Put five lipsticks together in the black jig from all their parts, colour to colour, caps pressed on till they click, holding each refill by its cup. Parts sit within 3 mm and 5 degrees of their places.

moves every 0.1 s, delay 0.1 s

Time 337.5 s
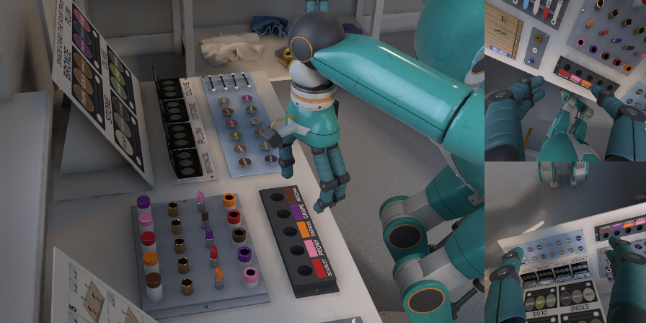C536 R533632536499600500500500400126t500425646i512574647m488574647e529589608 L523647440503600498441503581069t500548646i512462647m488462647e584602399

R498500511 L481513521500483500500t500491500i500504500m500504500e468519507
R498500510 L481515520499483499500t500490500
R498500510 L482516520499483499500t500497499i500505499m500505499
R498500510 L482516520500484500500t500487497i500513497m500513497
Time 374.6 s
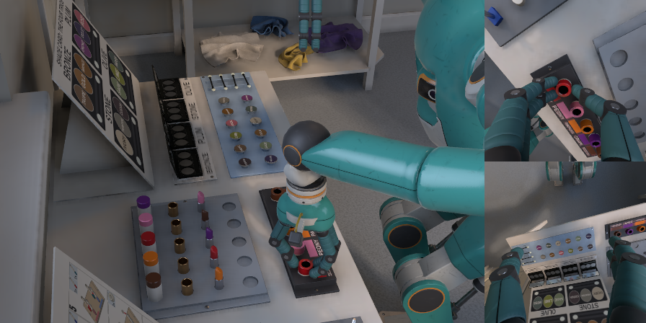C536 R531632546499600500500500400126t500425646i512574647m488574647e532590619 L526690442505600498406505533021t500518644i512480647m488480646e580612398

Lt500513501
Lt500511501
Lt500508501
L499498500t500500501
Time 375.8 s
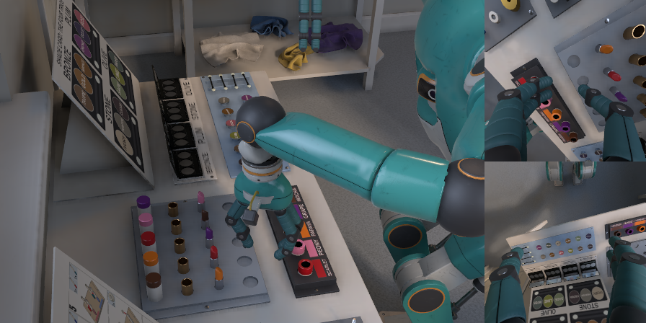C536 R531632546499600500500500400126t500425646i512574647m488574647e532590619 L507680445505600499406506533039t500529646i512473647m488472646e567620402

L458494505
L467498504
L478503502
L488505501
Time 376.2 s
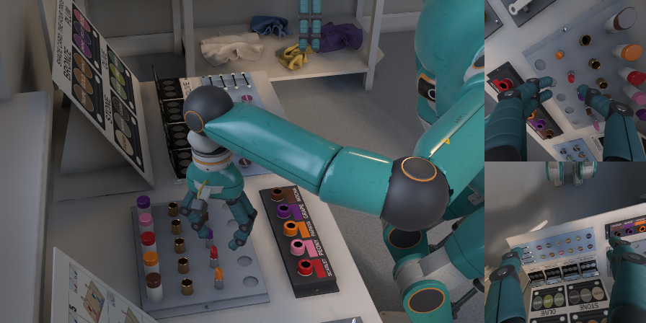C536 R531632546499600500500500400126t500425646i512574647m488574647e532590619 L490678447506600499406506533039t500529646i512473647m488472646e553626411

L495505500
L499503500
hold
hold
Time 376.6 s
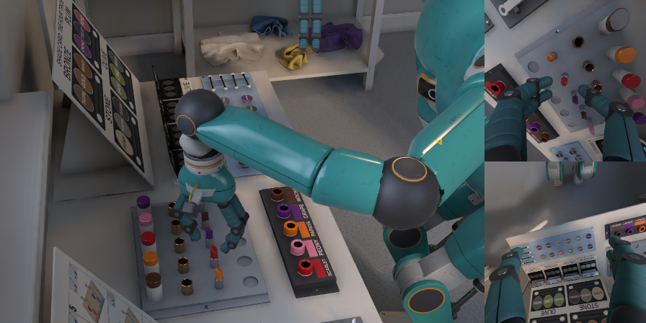C536 R531632546499600500500500400126t500425646i512574647m488574647e532590619 L488680447505600498406506533039t500529646i512473647m488472646e551627413

hold
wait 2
L500511500t500494500i500505500m500505500
L500522500
L500524500t500494500i500505500m500505500
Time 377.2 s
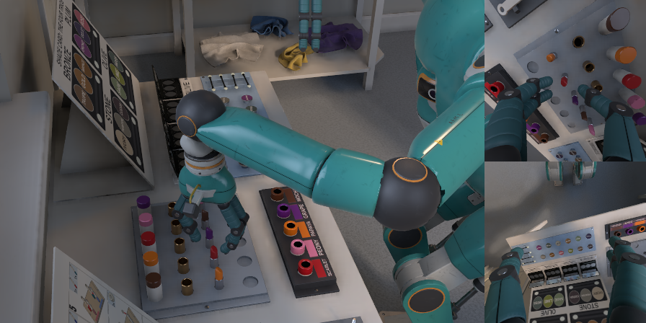C536 R531632546499600500500500400126t500425646i512574647m488574647e532590619 L488681447505600498406505533037t500527646i512474647m488473646e551628413

L499520500t500494500i500505500m500505500
L500513499t500494500i500505500m500505500
L500506500t500494500i500505500m500505500
L500502500t500494500i500505500m500505500
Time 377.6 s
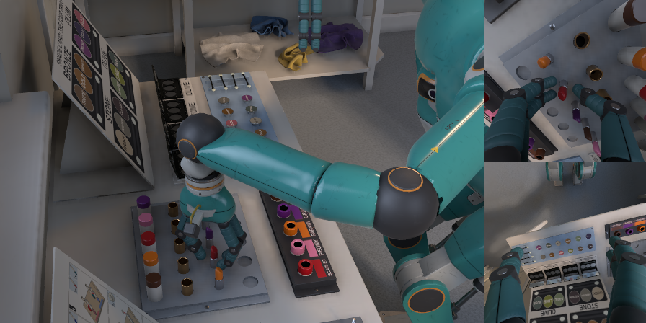C536 R531632546499600500500500400126t500425646i512574647m488574647e532590619 L488690447505600498406506533024t500520646i512479647m488479646e551632413

L500501500t500494500i500505500m500505500
Lt500494500i500505500m500505500
Lt500494500i500505500m500505500
Lt500494500i500505500m500505500
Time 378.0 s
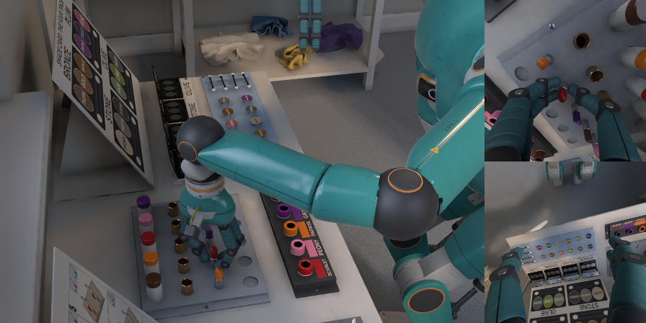C536 R531632546499600500500500400126t500425646i512574647m488574647e532590619 L488691447505600498406505533009t500512646i512486647m488486647e551632413

Lt500499500i500506500m500502500
Lt500496498i500502499m500502499
Lt500493496i500504497m500505497
Lt500492496m500505498
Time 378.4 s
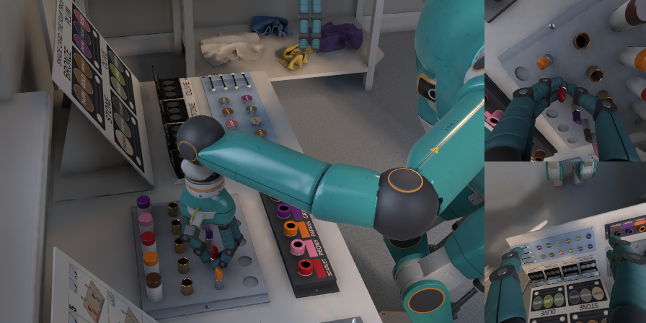C536 R531632546499600500500500400126t500425646i512574647m488574647e532590619 L488691447505600498406505533005t500510646i512489647m488488647e551632413

Li500505498m500506498
hold
L500496500
L502492500
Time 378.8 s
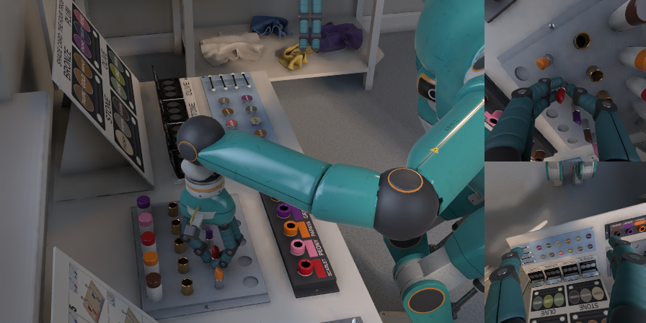C536 R531632546499600500500500400126t500425646i512574647m488574647e532590619 L488690447505600498406505533003t500508645i512489646m488488647e551632413

L510489499
L520487498
L533486496
L542486495
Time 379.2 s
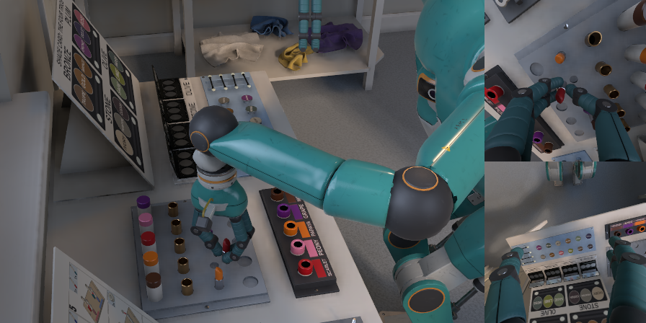C536 R531632546499600500500500400126t500425646i512574647m488574647e532590619 L494685446505600498406505533003t500508645i512489646m488488647e554629410

L547488495
L548491496
L544494496
L538497496
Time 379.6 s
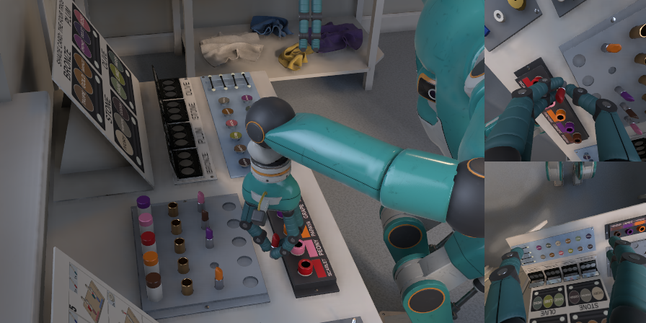C536 R531632546499600500500500400126t500425646i512574647m488574647e532590619 L515681444505600498406505533003t500508645i512489646m488488647e570619401

L528502497
L517505498
L508505499
L502504500
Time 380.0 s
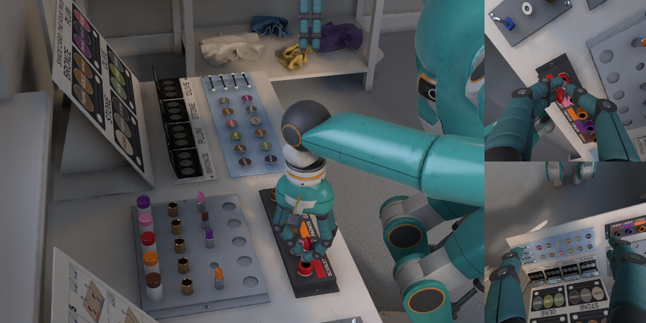C536 R531632546499600500500500400126t500425646i512574647m488574647e532590619 L525681442505600498406505533003t500508645i512489646m488488647e580610398

hold
L500501500
hold
L500500500
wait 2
L499501500500500498500
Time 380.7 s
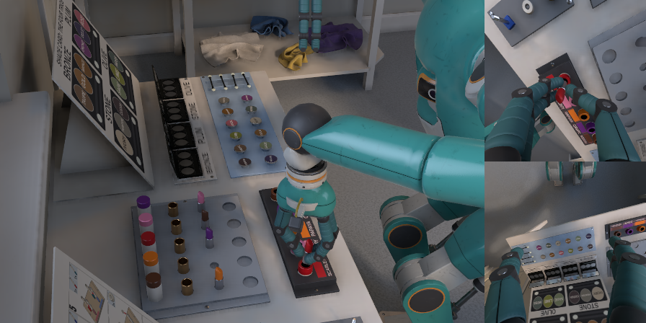C536 R531632546499600500500500400126t500425646i512574647m488574647e532590619 L526682442505600498406505533003t500508645i512489646m488488647e581610398

L498502500499500497500
L498502500
L499502500500500499500
L500503500
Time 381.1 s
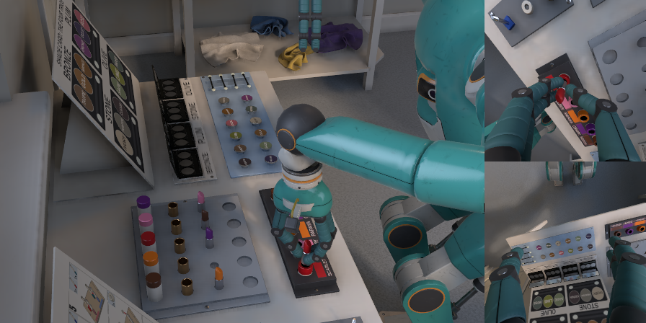C536 R531632546499600500500500400126t500425646i512574647m488574647e532590619 L525683442508600498406508533003t500508645i512489646m488488647e579612398

L500504500
L500505499
L500506500
L500505500
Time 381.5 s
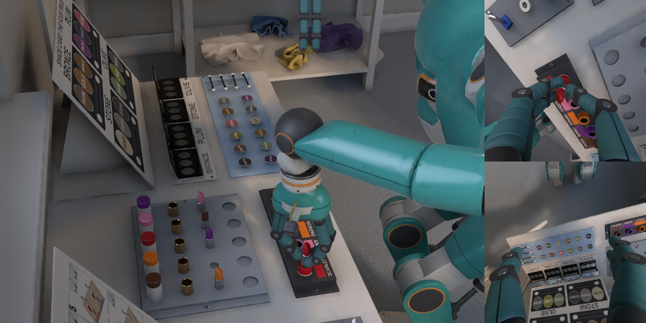C536 R531632546499600500500500400126t500425646i512574647m488574647e532590619 L525685442509600498406509533003t500508645i512489646m488488647e578613398

L500504500
hold
hold
Lt500496498i500503499m500505498
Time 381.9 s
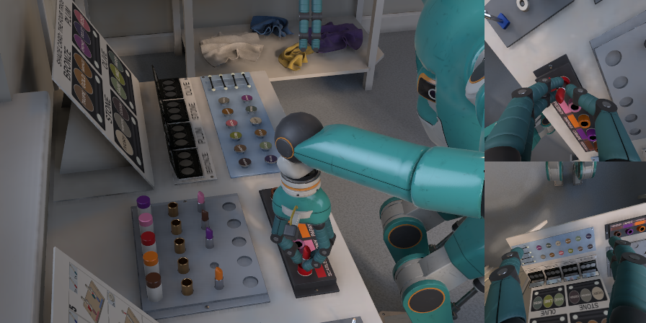C536 R531632546499600500500500400126t500425646i512574647m488574647e532590619 L525686442508600498406509533003t500508645i512489646m488488647e578614398

Lt500498500i500501500m500502500
Lt500501500i500499500m500499500
Lt500502500i500498500m500498500
Lt500503499i500496500m500496500
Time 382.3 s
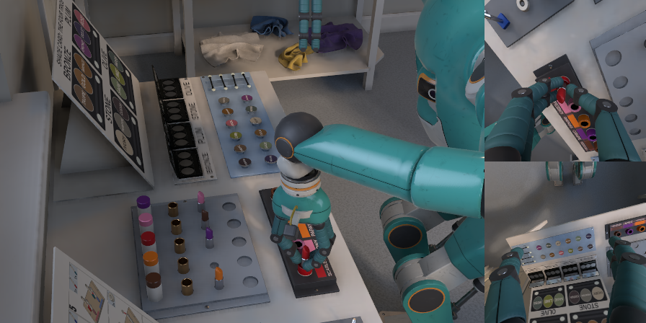C536 R531632546499600500500500400126t500425646i512574647m488574647e532590619 L525686442508600498406509533005t500510646i512489646m488487647e578614398

Lt500504499i500495500m500495500
Lt500513500i500486500m500486500
Lt500516500i500480500m500481500
Li500485500m500486500
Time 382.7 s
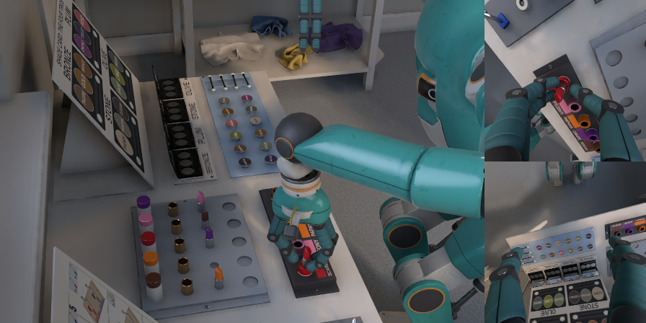C536 R531632546499600500500500400126t500425646i512574647m488574647e532590619 L525686442509600498406509533023t500519645i512480646m488478646e578614398

Li500495500m500497500
L500499500i500501500m500503500
L500495500i500503500
L500490500
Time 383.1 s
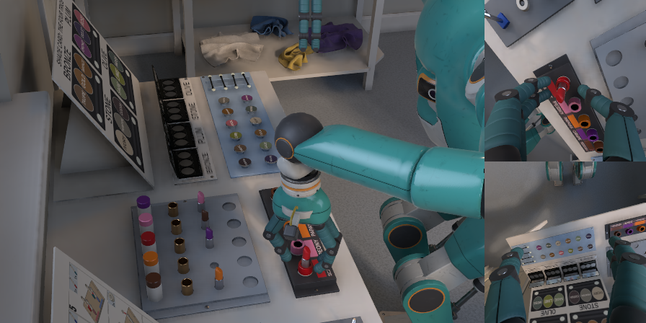C536 R531632546499600500500500400126t500425646i512574647m488574647e532590619 L525686442509600498406509533040t500528645i512471646m488471647e578614398

L500482500
L499476501
L493478506
L485483513e481508505
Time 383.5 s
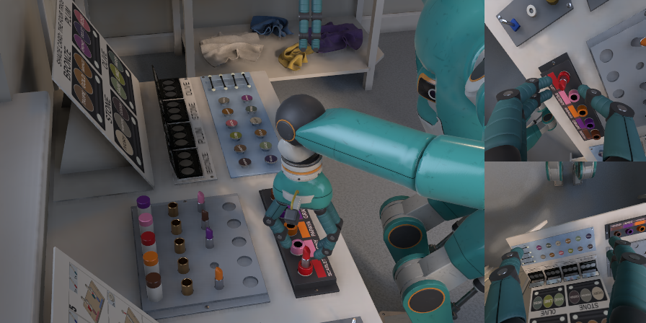C536 R531632546499600500500500400126t500425646i512574647m488574647e532590619 L525678443508600498406509533039t500528645i512473646m488472647e579611398

L475490521500500500500
L467495528500500501500
L464499532
L463501533500500501500
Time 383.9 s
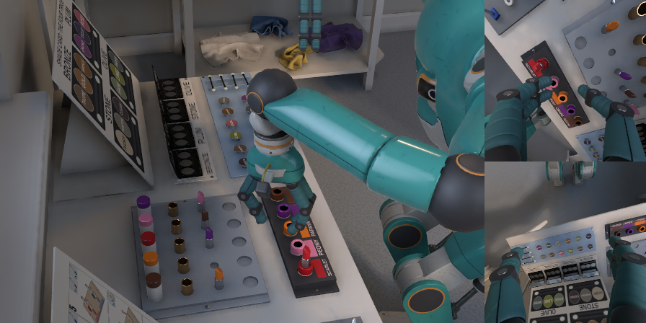C536 R531632546499600500500500400126t500425646i512574647m488574647e532590619 L513674453508600498406508533039t500528645i512473646m488472646e566619403

L463502533
L463502532
L463503532500500501500
L464504532
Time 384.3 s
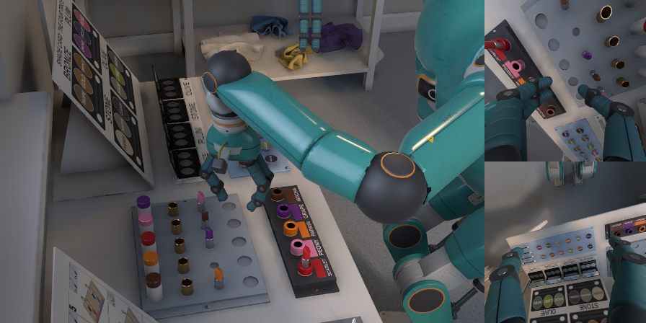C536 R531632546499600500500500400126t500425646i512574647m488574647e532590619 L497674468507600498406508533039t500528645i512473646m488472646e547628416

L467506529500500502500
L472507525
L480508517
L487508511
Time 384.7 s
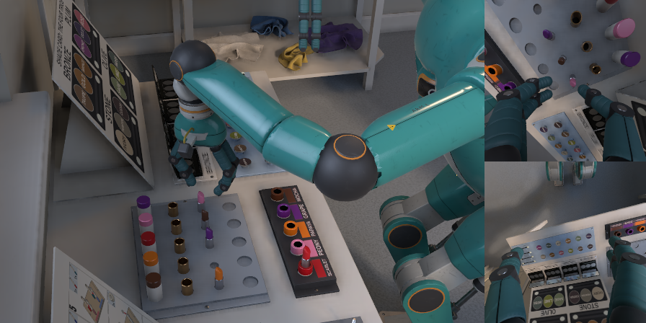C536 R531632546499600500500500400126t500425646i512574647m488574647e532590619 L483677481506600498406507533039t500528645i512473646m488473646e535631431

L494506505
L498503501
L500502499
hold
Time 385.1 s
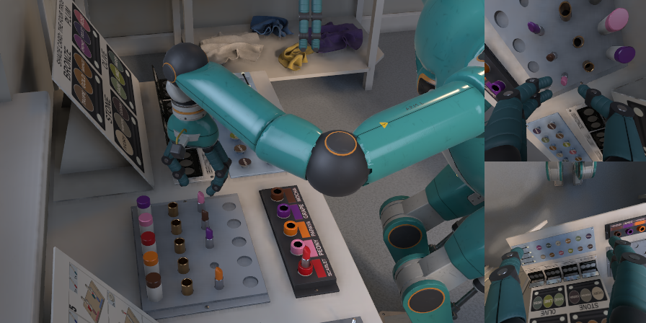C536 R531632546499600500500500400126t500425646i512574647m488574647e532590619 L481679482506600498406506533039t500528645i512473646m488473646e533632435

hold
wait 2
L500511500t500496500i500504500m500505500
L500522500
L500524500t500496500i500504500m500505500
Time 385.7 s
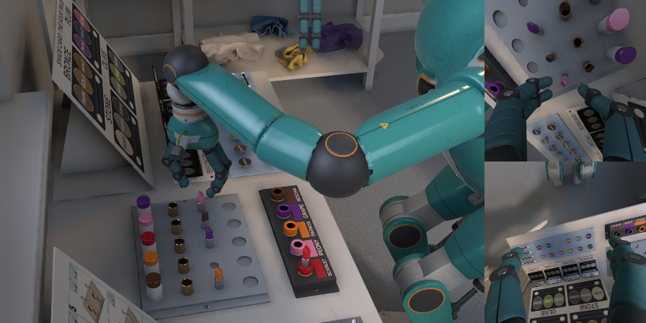C536 R531632546499600500500500400126t500425646i512574647m488574647e532590619 L481681482505600498406506533037t500527645i512473646m488474647e533633434

L500520500t500496500i500504500m500505500
L501513500t500496500i500504500m500505500
L501506500t500496500i500504500m500505500
L500502500t500496500i500504500m500505500
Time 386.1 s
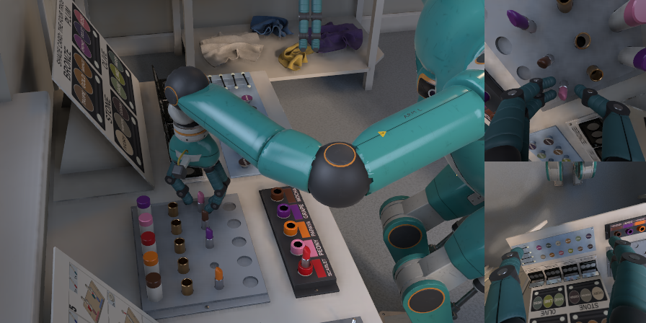C536 R531632546499600500500500400126t500425646i512574647m488574647e532590619 L481690482506600498406506533026t500522645i512479646m488480647e534637434

Lt500496500i500504500m500505500
Lt500496500i500504500m500505500
Lt500496500i500504500m500505500
Lt500496500i500504500m500505500
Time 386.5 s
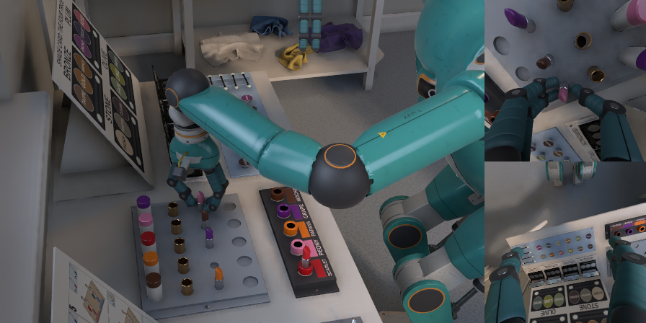C536 R531632546499600500500500400126t500425646i512574647m488574647e532590619 L481691482506600498406506533016t500517645i512483646m488486647e534637434

Lt500496500i500504500m500505500
Lt500496501i500504501m500505500
Lt500496501i500504501m500505500
Lt500501500i500505500m500500499
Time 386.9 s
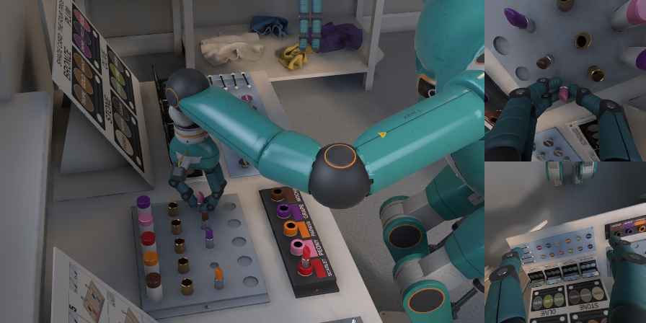C536 R531632546499600500500500400126t500425646i512574647m488574647e532590619 L481691482505600498406506533007t500513645i512488646m488490647e534637434

Lt500499499i500502499m500502499
L500500500t500494497i500503498m500504498
L500497500t500492498m500505499
L501493499i500503499
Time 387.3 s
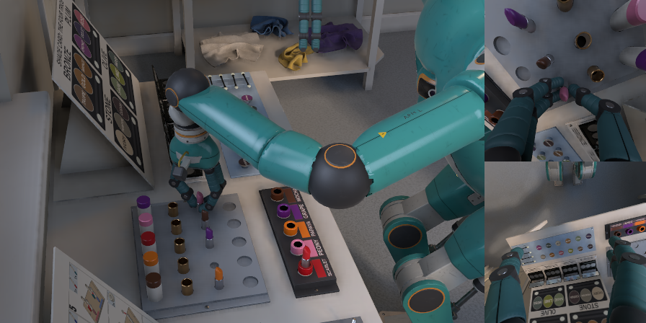C536 R531632546499600500500500400126t500425646i512574647m488574647e532590619 L481691482505600498406506533005t500512645i512490647m488492647e534637434

L509489494t500495499i500504499
L519488488
L530488481t500496498i500505498m500504498
L537489476
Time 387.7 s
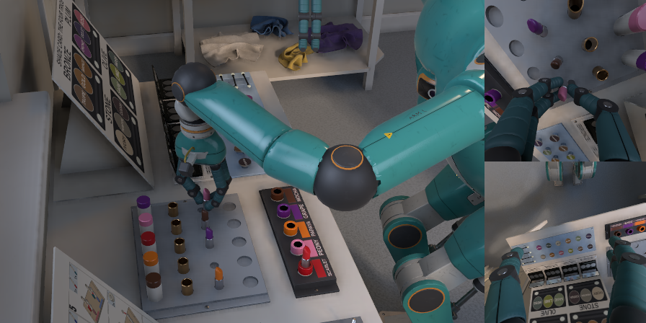C536 R531632546499600500500500400126t500425646i512574647m488574647e532590619 L485686480505600498406506533003t500511646i512489647m488492647e536635430

L541490473
L542491473t500494497m500504498
L542493473t500493497i500505498
L542494473m500505498
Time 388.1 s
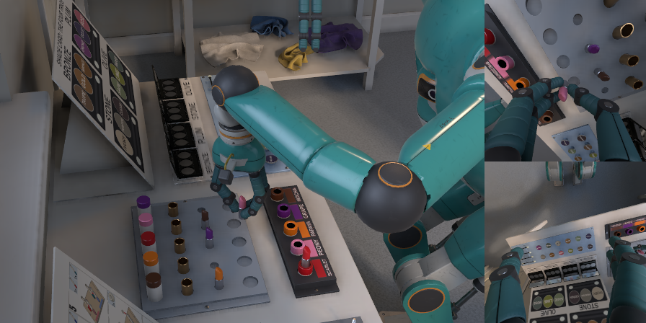C536 R531632546499600500500500400126t500425646i512574647m488574647e532590619 L502682468505600498406505533003t500511645i512489647m488493647e550631414

L539496475
L533499479500500500500e535476481
L524503485t500495498m500504499e526479488
L515505490i500504498e517488493
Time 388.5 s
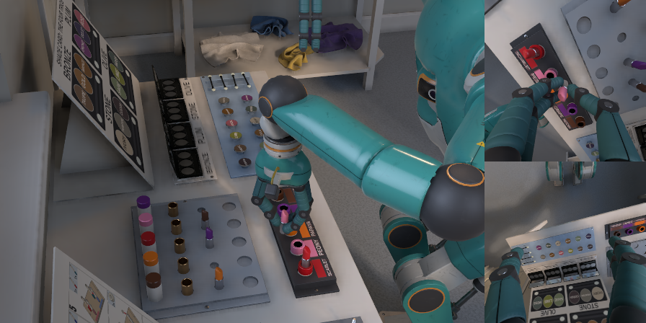C536 R531632546499600500500500400126t500425646i512574647m488574647e532590619 L519680457504600498406505533003t500511645i512489647m488493646e566621402

L507505495m500503499
L502504499
L500502500i500504499
hold
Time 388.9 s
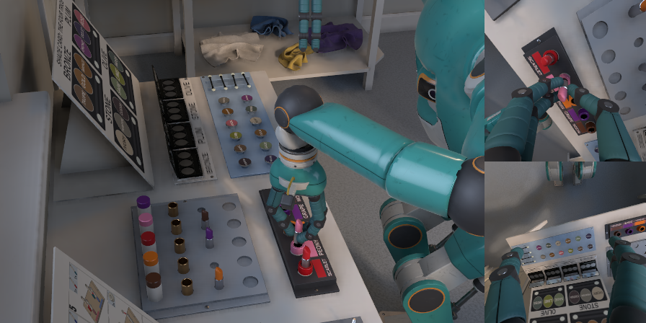C536 R531632546499600500500500400126t500425646i512574647m488574647e532590619 L523682454505600498406505533003t500511645i512489646m488493647e571618400

hold
hold
hold
L500502500
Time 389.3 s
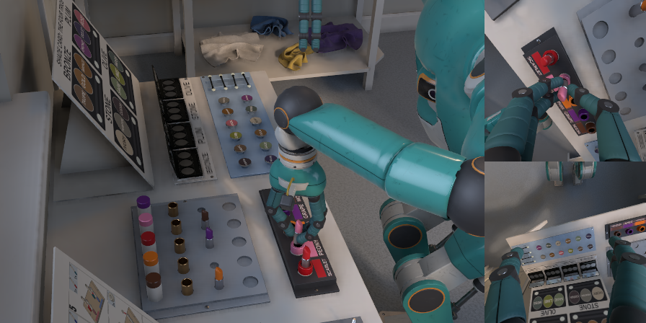C536 R531632546499600500500500400126t500425646i512574647m488574647e532590619 L523682454505600498406505533003t500511645i512489647m488492647e571618400

L501503501
L501504501
L501505500
L500506500
